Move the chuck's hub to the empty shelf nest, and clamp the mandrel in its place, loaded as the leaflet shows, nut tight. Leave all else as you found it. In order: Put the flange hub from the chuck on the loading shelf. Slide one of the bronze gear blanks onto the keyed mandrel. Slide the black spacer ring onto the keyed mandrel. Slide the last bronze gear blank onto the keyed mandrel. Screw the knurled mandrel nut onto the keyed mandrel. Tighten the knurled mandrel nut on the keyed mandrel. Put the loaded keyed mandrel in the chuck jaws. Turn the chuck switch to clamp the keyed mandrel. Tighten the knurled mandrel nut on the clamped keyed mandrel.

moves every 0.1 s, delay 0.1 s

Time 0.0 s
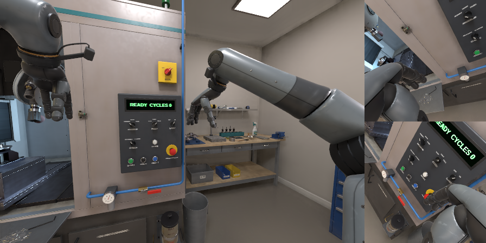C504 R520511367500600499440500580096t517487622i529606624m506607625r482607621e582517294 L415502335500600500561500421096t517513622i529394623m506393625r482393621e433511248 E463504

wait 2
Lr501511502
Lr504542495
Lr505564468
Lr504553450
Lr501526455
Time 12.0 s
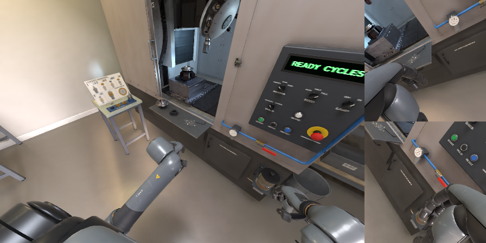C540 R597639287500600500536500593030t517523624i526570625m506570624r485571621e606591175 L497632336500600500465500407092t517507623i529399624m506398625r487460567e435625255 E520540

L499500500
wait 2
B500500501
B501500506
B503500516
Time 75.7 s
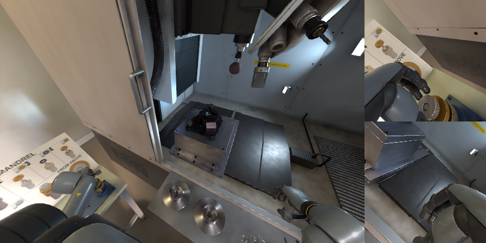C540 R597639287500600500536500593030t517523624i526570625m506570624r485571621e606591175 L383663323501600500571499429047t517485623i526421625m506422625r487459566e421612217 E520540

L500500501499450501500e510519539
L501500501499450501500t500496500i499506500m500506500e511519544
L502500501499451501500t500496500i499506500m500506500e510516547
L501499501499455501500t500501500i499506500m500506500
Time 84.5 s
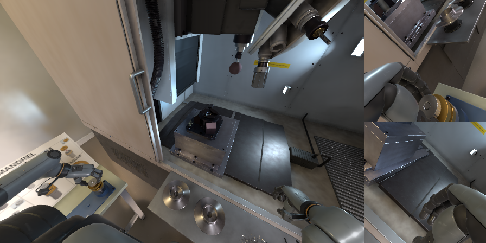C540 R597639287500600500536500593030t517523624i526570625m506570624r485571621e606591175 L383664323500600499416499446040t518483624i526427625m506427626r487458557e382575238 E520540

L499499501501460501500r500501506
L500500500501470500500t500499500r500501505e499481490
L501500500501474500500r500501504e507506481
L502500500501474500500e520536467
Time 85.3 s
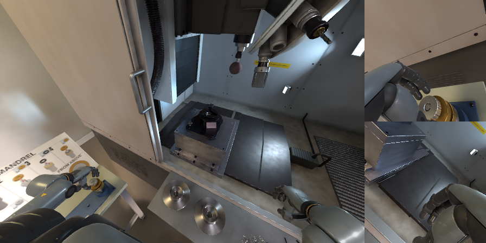C540 R598638287500600500536500593030t517523624i526570625m506570624r485571621e607591175 L383663323501600500507500400047t517485624i526421625m506421625r487460566e394584215 E520540

L500502501499450501500
L501501500499449501500
L502501500499449501500t500496500i500504500m500504500e536536529
L501502500499448501500t500495500i499505500m500505500e519525536
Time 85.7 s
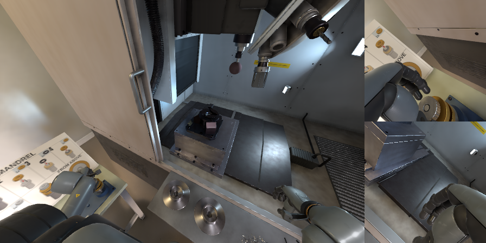C540 R597639287500600500536500593030t517523624i526570625m506570624r485571621e606590175 L383663323501600501571500430047t517485624i526421625m506421625r487460566e419611217 E520540

L500501501499448501500t500495500i499505500m500505500e509520542
L501501501498448500500t500495500i499506500m500505500e510519548
L501500501498450500500t500496500i499506500m500505500
L502500501498455501500t500500499i499506500m500505500
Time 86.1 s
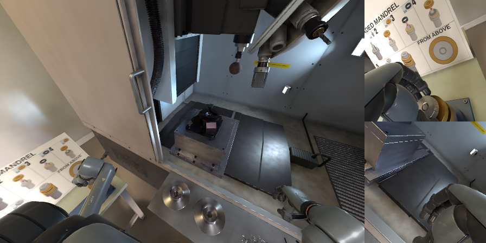C540 R597639287500600500536500593030t517523624i526570625m506570624r485571621e606591175 L383664323501600501600499501037t517481624i526427625m506427625r487460566e426621234 E520540

L502500500498469501500m500501500
L502501500499500500500t501494499i500503499m500503499e497500501
L501501499499529500500t501486498i500504499m500506498r500500497
L500500499499544500500t501482497i499508498m500508497
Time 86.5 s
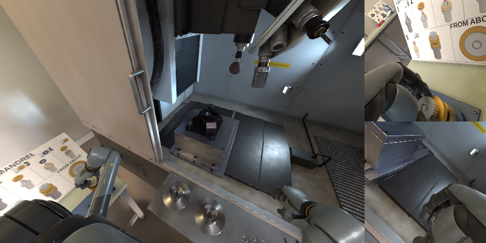C540 R597639286500600500536500593030t517523624i526570625m506570624r485571621e606591174 L383663323499600501592500539034t517480623i526431625m506428625r487460566e431624245 E520540

L500499500500550499500t500485497i499510498m500509497r500500497
L500499500500552499500t500485497m500509497r500500497
L499499500500552500500r500500497
L499499500501552500500
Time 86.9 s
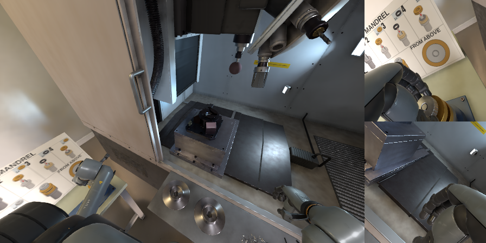C540 R597639287500600500536500593030t517523624i526570625m506570624r485571621e606591175 L383664323500600500595500468031t518478623i525431625m506429625r487460563e421616226 E520540

L499498500501552500500r500500497e459453471
L498498500501552500500
L498498501501550500500
L498498501501542500500r500499498
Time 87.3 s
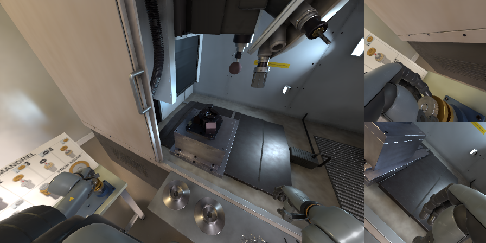C540 R597639287500600500536500593030t517523624i526570625m506570624r485571621e606591175 L384664323500600499544499410031t517478624i525432625m506430625r487460559e403596214 E520540

L498498501501534500500e461445520
L498498502501531500500t499484497e465444531
L498498502500527500500r500499499e469442540
L497498502500523500500e480455536
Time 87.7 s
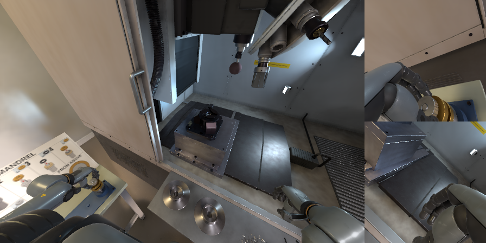C540 R597639287500600500536500593030t517523624i526570625m506570624r485571621e606591175 L384664323500600500484500401031t517478624i525432625m506430625r487459557e382564227 E520540

L497498502500520500500e491481523
L498498502501520501500e500510505
L499498502501521500500e506529494
L499498502500530500500
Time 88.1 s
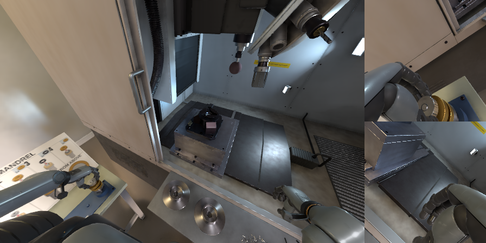C540 R597639287500600500536500593030t517523624i526570625m506570624r485571621e606590174 L383664322499600500455499411031t517478624i525432625m506430625r487458557e381565230 E520540

L500499502500542500500
L500499503500549499500t499486497i500506498m500506498r500499500
L500499503500551499500t499489498i500505499m500505499
L500498503501549499500t500495499i500502499m500502499
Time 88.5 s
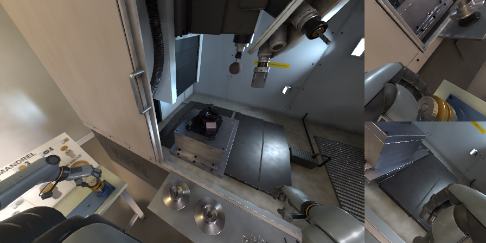C540 R597639287500600500536500593030t517523624i526570625m506570624r485571621e606591175 L383664323500600500416499446031t517478624i525432625m506429625r486458557e382575238 E520540

L500498503500544500500t501500500i500501500m500501500r500501500e499503541
L500498502500520500500t500501500i500499500m500499500
L500498502500487500500t499502500i500499500
L500499501500464500500t499502500i500498500m500498500
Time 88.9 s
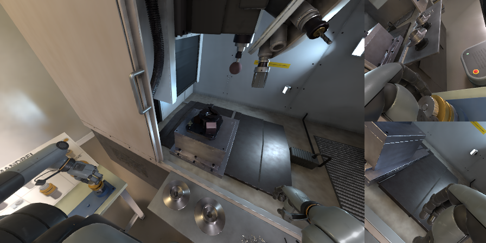C540 R597639287500600500536500593030t517523624i526570625m506570624r485571621e606590174 L383664323500600500400500499034t518480624i526430625m506428625r487458557e382577251 E520540

L499499500500453500500t500503500i500497500m500497500e501492461
L499499499500449500500t500507500i501491500m500493500r500501504
L499499500500449501500t500506500i501493500r500502506e501478464
L499499501501455501500t500502500r500501508e498471478
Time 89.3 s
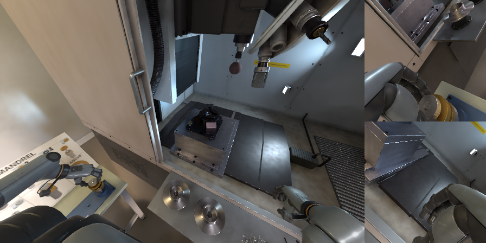C540 R598639287500600500536500593030t517523624i526570625m506570624r485571621e607591175 L383664323500600499422499438042t517483624i526426625m506425625r487458557e382573236 E520540

L500499501502466500500
L501500500501473500500r500500504e502492487
L501500500501475500500e514524473
L501500500501472500500e528550463
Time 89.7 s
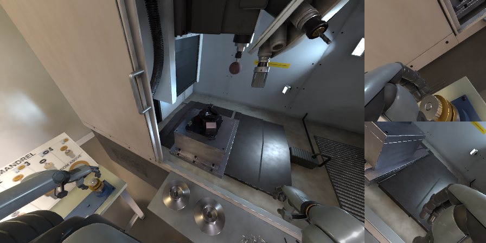C540 R597639287500600500536500593030t517523624i526570625m506570624r485571621e606590174 L383663323500600499472499404048t517486624i526421625m506421625r487460566e383568224 E520540

L501501500501468500500
L501501500500465501500
L501501500499459501500
L500502501499453501500m500501500
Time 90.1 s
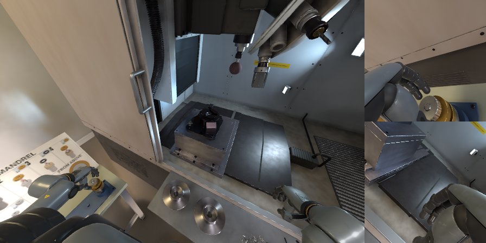C540 R597639287500600500536500593030t517523624i526570625m506570624r485571621e607591175 L383663323501600500522500402048t517485624i526421625m506421625r487460566e403596213 E520540

L500502501500450501500
L502501500499448501500t500499500i500502500m500502500e548545526
L502502499498448500500t500495500i499506500m500506500e525529532
L501502500499448501500e513523538
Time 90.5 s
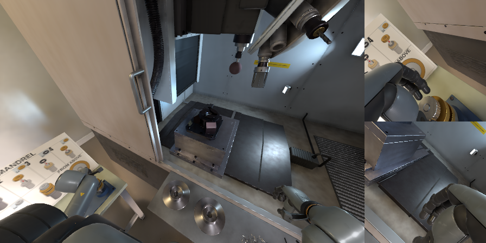C540 R597639287500600500536500593030t517523624i526570625m506570624r485571621e606590175 L383663323501600501578500437048t517485624i526421625m506422625r487460566e421613219 E520540

L500501501498448501500t500495500i499506500m500506500e509520544
L501500501498449500500t500495500i499507500m500506500
L501500501498453500500t500495500i499507500m500506500e518516551
L502501501498458500500t500500499i500504499m500503499
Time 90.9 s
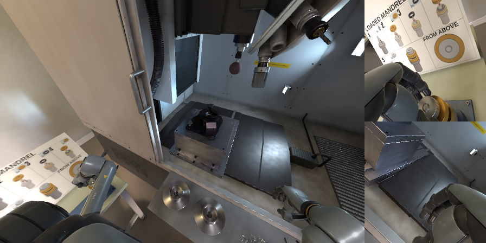C540 R597639287500600500536500593030t517523624i526570625m506570624r485571621e607591175 L383663323501600502598499520035t517480624i526429625m506429625r487460566e430623242 E520540

L503501500498472500500t501495499i500504499m500503498
Lt502488497i500506498m500506497r500500497
L502500500499498500500t502482496i499508498m500508497
Lr500500497
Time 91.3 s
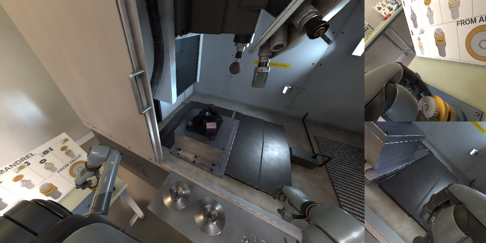C540 R597639287500600500536500593030t517523624i526570625m506570624r485571621e606591175 L383663323500600501586500551032t517479623i526430625m506430624r487460565e433625250 E520540

L501500501499501500500t502485497i499509498r500500497
L501500501499512500500r500500497
L500500500500528499500
L500500499500540499500t501486497r500500497e480488456
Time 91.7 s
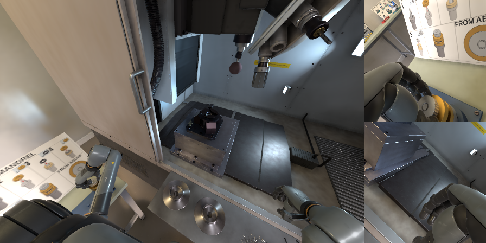C540 R597639287500600500536500593030t517523624i526570625m506570624r485571621e606590174 L383663323499600500589501545032t517478623i526430625m506430624r487460562e432625248 E520540

L500499500500548500500
L500499500501551500500
L500499500501551499500r500499498e469468452
L499499501501551500500
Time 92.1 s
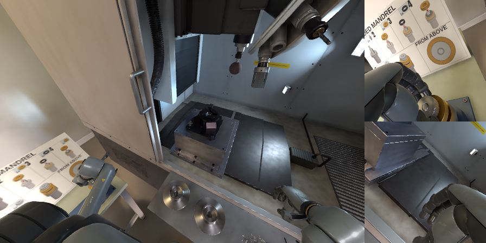C540 R597639287500600500536500593030t517523624i526570625m506570624r485571621e607591175 L383664323500600500597500478032t517478623i526430625m506430624r487460559e422617228 E520540

L499499501501552500500
L499498500501552500500t500485497r500499499e454447479
L498498501501551499500
L498498501500545499500
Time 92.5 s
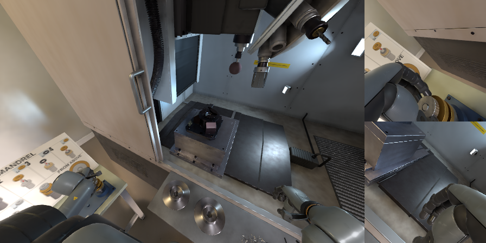C540 R597639287500600500536500593030t517523624i526570625m506570624r485571621e606590175 L384664323500600500544500410032t517479623i526431625m506431624r487458557e398591214 E520540

L498498501501537500500e461446517
L498498501501533500500e470454522
L498497501500530500500e473455530
L497498502500526500500e478458533
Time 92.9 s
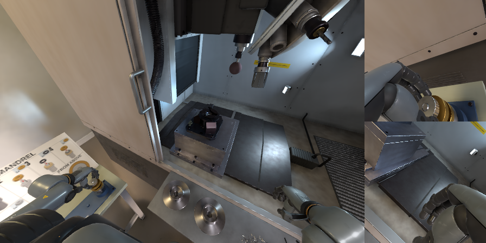C540 R597639287500600500536500593030t517523624i526570625m506570624r485571621e606590175 L384664323500600500494500400032t517479623i526431625m506431624r487458557e386574220 E520540

L497498502500523500500e487476526
L498498502500523500500e498505509
L499498502500525500500e506529499
L500498501500534500500e507536506
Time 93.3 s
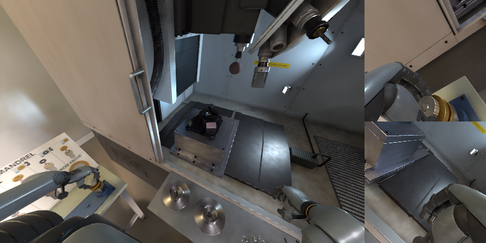C540 R597639287500600500536500593030t517523624i526570625m506570624r485571621e606590174 L383664323499600499458499409032t517479623i526431625m506431624r487458557e381565229 E520540

L500498502500545499500
L500498503500551499500
L500498503500552499500t499488498i500507499m500506499r500499500
L500498503500547499500t500495499i500503499m500502499
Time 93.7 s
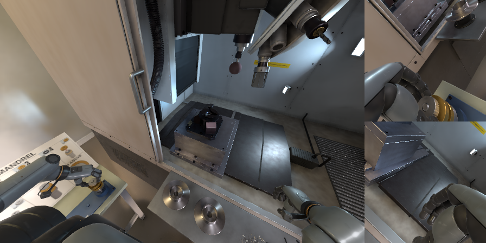C540 R597638287500600500536500593030t517523624i526570625m506570624r485571621e607590175 L384664323499600500413500451032t517479623i526431625m506431624r487458557e383577238 E520540

L500498502500538500500t500501500i500499500m500499500r500501500e498500537
L499498502500510500500t500501500i500499500r500501500
L499498502500479500500t500502500i500498500m500498500
L500499500500460500500t500502500i500498500m500497500
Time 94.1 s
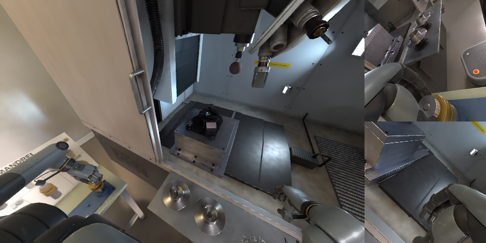C540 R597639286500600500536500593030t517523624i526570625m506570624r485571621e606590174 L383664323500600500400500496035t518481623i526429625m506430625r487458557e382578249 E520540

L499499499500451500500t500505500i501494500m500493500r500500501e502492459
L499498499500448500500t500506500i501493500m500493500r500501505
L498498500500449501500t499504500r500502506
L499499501500455500500t499500500i500498500r500502506e503483472
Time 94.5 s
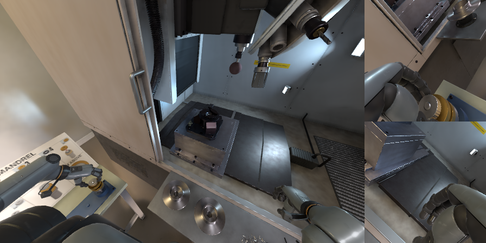C540 R597639287500600500536500593030t517523624i526570625m506570624r485571621e607590175 L383664323500600499425499434045t517485623i526424625m506424625r487459558e383575234 E520540

L501500501501462500500r500500505e510502473
L501500501501466500500r500500504e521527469
L500499500501466500500t500499500e533546468
L500499500501464501500
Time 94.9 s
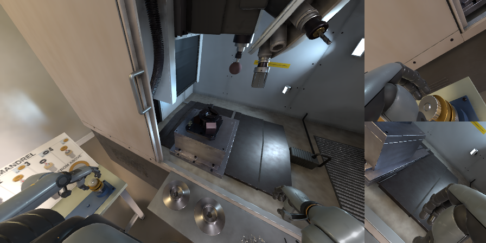C540 R597639287500600500536500593030t517523624i526570625m506570624r485571621e606591175 L383664323500600499477499403047t517485623i526421625m506422625r487460565e387576221 E520540

L501500501501462501500
L501501501500456501500
L500501500499450501500
L501501500499448500500e550545520
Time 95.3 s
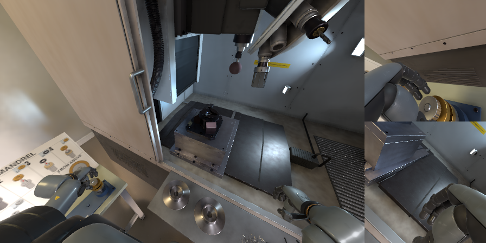C540 R597638287500600500536500593030t517523624i526570625m506570624r485571621e607590175 L383663323501600500544500410047t517485623i526422625m506422625r487460566e415607215 E520540

L501502501499448500500t500497500i500503500m500503500e530530527
L500502501499448501500t500495500i499506500m500505500e514522533
L500501500499448501500m500505500e510521540
L500500500499448501500t500496500i499506500m500505500e508519545
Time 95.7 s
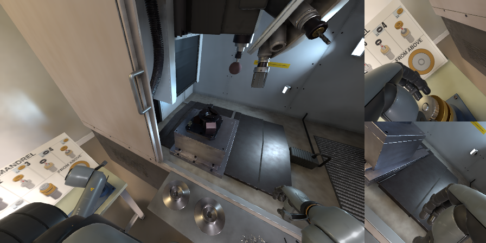C540 R597639287500600500536500593030t517523624i526570625m506570624r485571621e606591175 L383664323501600501595499468040t517482624i526425625m506425625r487460566e425618228 E520540

L501500501499448501500t500496500i499506500m500505500
L501499501498453501500t500496500i500503500m500505500e517514551
L502500501498464500500t500501500i500500499m500502500
L501500500499493500500t501495499i500505499m500503499
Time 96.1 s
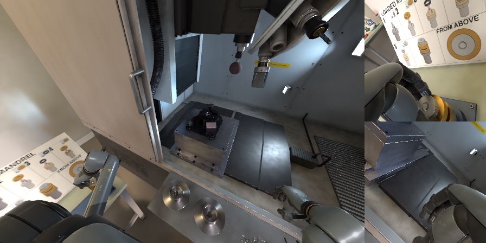C540 R597639287500600500536500593030t517523624i526570625m506570624r485571621e606590174 L383663323500600501592499538034t516480624i526429625m506428625r487460566e431624247 E520540

L501500499499523500500t502489498i499508498m500506498r500500497
L500499499499541501500t502484497i499510498m500508497
L500499500500549500500t501485497r500500497
L499499500501551500500t500485497i499510498m500508498r500500497
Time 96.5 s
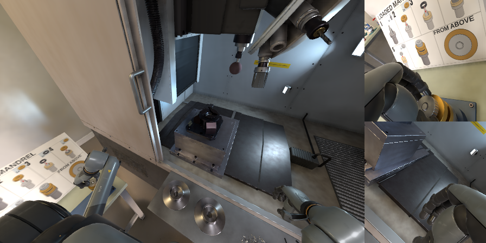C540 R597639287500600500536500593030t517523624i526570625m506570624r485571621e606591175 L383664323500600500599500511033t517479623i526430625m506429625r487460564e427622237 E520540

L499498500501552500500m500508498r500500497
L499498500500552500500t500484497r500500497
L498498500501552500500r500500497e458454470
L498498501501552500500
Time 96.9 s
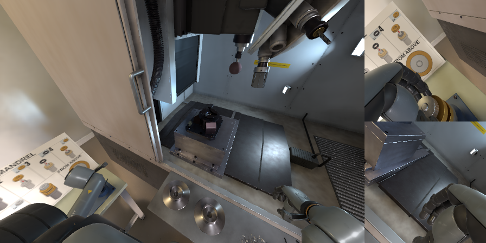C540 R597639287500600500536500593030t517523624i526570625m506570624r485571621e606590175 L384664323500600499578500437032t517479624i526431625m506430625r487460561e415609218 E520540

L498498501501550500500
L498497501501542499500i499508498r500499498
L498497501501535499500e459443519
L498498502501532500500e466447527
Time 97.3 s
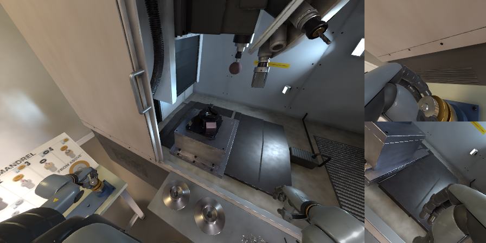C540 R597639287500600500536500593030t517523624i526570625m506570624r485571621e607590175 L384664323500600499516499401032t517479624i526431625m506430625r487460558e393583216 E520540

L498497502501529500500r500499499e472451533
L497497502500525500500e480462533
L497498503500523501500e491486520
L499498503500523500500e501513505
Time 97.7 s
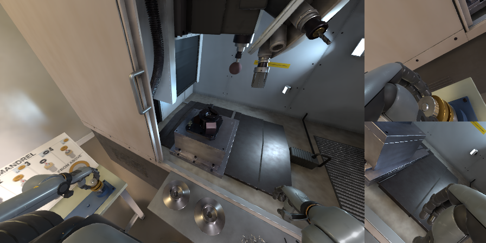C540 R597639287500600500536500593030t517523624i526570625m506570624r485571621e606590175 L383664322500600499468499405032t517479624i526431625m506430625r487458557e381563229 E520540

L499498502500527500500e507532500
L500498501500538500500
L500498502500548499500t500485496m500507497r500499500
L500498504500552499500t500486497m500506498
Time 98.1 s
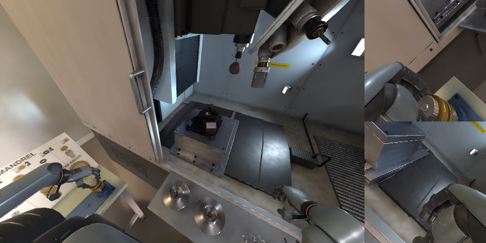C540 R597639287500600500536500593030t517523624i526570625m506570624r485571621e606591175 L383664323499600500427499432032t517479624i526430625m506430625r487458557e382576235 E520540

L500498504500551499500t500491498i500505499m500504498
L500498503500546499500t499498500i500501500m500501500r500501500
L500497502500536500500t499501500i500499500m500498500
L500497502500520500500t499502500i500498500m500497501
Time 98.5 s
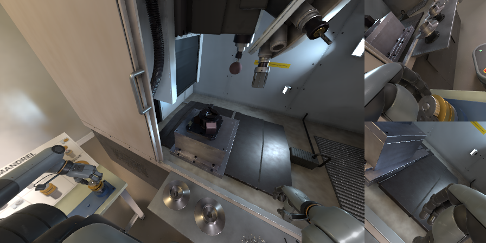C540 R598639287500600500536500593030t517523624i526570625m506570624r485571621e607590174 L383664323500600500401500490033t518479624i526430625m506431624r486458557e382579248 E520540

Lt499502500i500498500m500496501
Lt500502500i500498500m500496500
Lt500506500i501493500m500492500r500501503
Lt500510500i501488500m500488500r500501505
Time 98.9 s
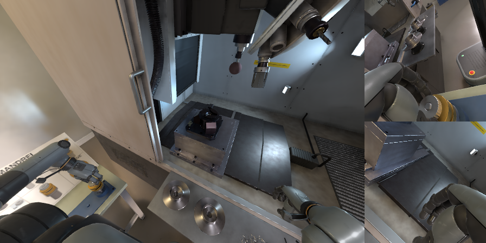C540 R597639287500600500536500593030t517523624i526570625m506570624r485571621e606591175 L383664323500600500400500507039t517482624i526427625m506427625r487459557e382580252 E520540

Lt500515500i501485500m500484500r500501505
Lt500511500i501488500r500501506
Lr500500505
Lr500500504
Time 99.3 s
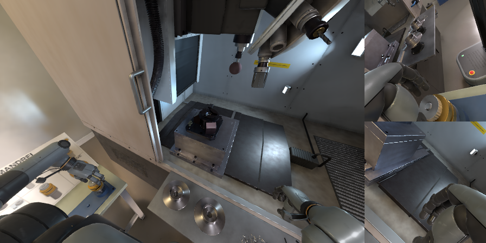C540 R597639287500600500536500593030t517523624i526570625m506570624r485571621e606590175 L383664323500600500400500507067t517495624i527412625m506412625r487460562e382580252 E520540

hold
Lr500500501
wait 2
L499504497
L499508496
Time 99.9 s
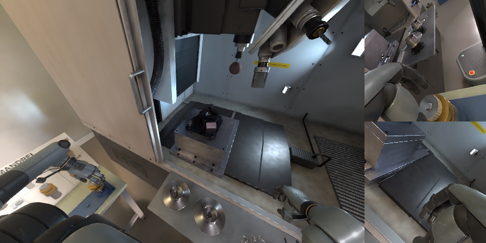C540 R597639287500600500536500593030t517523624i526570625m506570624r485571621e606591175 L383664323500600500400500507072t517498624i528410625m506410625r487460566e382580252 E520540

L499512497
L500514499t500498500i500501500m500503500
L500515500t500492500i499506500m500508500
L501513501t500489500i499510500m500512500
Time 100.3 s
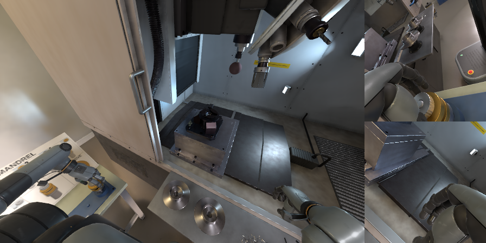C540 R597639287500600500536500593030t517523624i526570625m506570624r485571621e606590175 L383668322500600500400500507071t517497624i528410625m506410625r487460566e383582253 E520540

L501507500t500489500i499509500m500512500
L500502499t500490500i499510500m500512500
Lt500501500i499511500m500513500
Lt500504500i500505500m500500499
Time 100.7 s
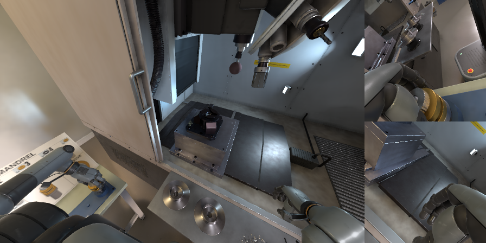C540 R597639287500600500536500593030t517523624i526570625m506570624r485571621e606590175 L383672322500600500400500507049t517487624i527420625m506423625r487460566e384584254 E520540

Lt501494499i500502499m500503498
Lt501480497i500504498m500506497r500500498
Lt501485499i500503499m500505499r500500497
Lt501485498i500506499m500508498
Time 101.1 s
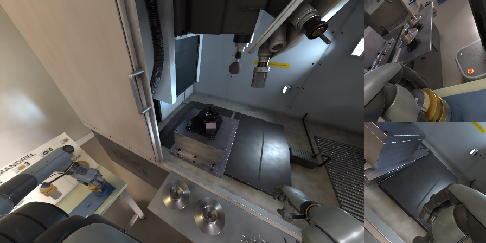C540 R597639287500600500536500593030t517523624i526570625m506570624r485571621e606590175 L383672322500600500400500507046t517486623i526423624m506424624r487460565e384584254 E520540

Li499508499m500509498r500500497
Lt501485498m500510498
Lt501484498r500499498
L500500500t501482498i499508499m500510498r500499498
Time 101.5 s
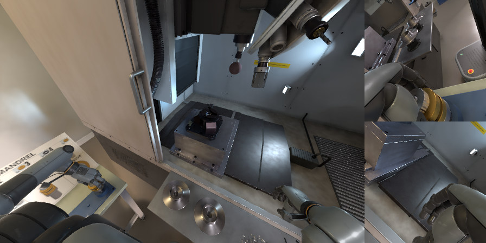C540 R597639287500600500536500593030t517523624i526570625m506570624r485571621e606590175 L383672322501600500400501507045t517486623i526424624m506424624r487460562e384584254 E520540

hold
Lt502480497i499509499m500511497
hold
L500497500t502478496i499510499m500513497r500499499e497494501
L500494500
L499490500t502476495i499511498r500499498
